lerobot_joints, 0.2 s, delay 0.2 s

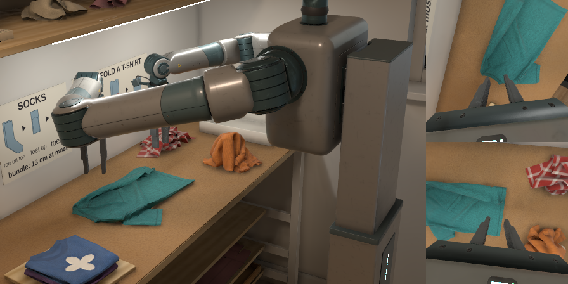R joints 75 31 -85 94 -104 88 67, 629 -149 134, 0 0 -100, -7 -100 0, 40. L joints 75 28 -83 88 -104 90 0, 661 144 144, 0 0 -100, -85 -53 -1, 40. Torso joints 796. Base. Camera -471 1395 892, 47 -80 -37, -87 -50 -1
{"right_j1.pos": 74.9, "right_j2.pos": 31.2, "right_j3.pos": -85.1, "right_j4.pos": 94.5, "right_j5.pos": -103.6, "right_j6.pos": 87.8, "right_j7.pos": 67.2, "right_grip.pos": 32, "left_j1.pos": 75.2, "left_j2.pos": 28.3, "left_j3.pos": -82.6, "left_j4.pos": 87.5, "left_j5.pos": -103.6, "left_j6.pos": 89.5, "left_j7.pos": 0.3, "left_grip.pos": 31, "t1.pos": 796.2, "forward.pos": 0.0, "left.pos": 0.0, "turn_left.pos": 0.0}

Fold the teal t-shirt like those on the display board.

{"right_j1.pos": 75.8, "right_j2.pos": 32.6, "right_j3.pos": -84.6, "right_j4.pos": 100.1, "right_j5.pos": -102.5, "right_j6.pos": 89.7, "right_j7.pos": 69.7, "right_grip.pos": 32, "left_j1.pos": 74.4, "left_j2.pos": 30.2, "left_j3.pos": -80.7, "left_j4.pos": 97.2, "left_j5.pos": -103.7, "left_j6.pos": 93.0, "left_j7.pos": 27.7, "left_grip.pos": 31, "t1.pos": 796.2, "forward.pos": -0.1, "left.pos": 0.0, "turn_left.pos": 0.0}
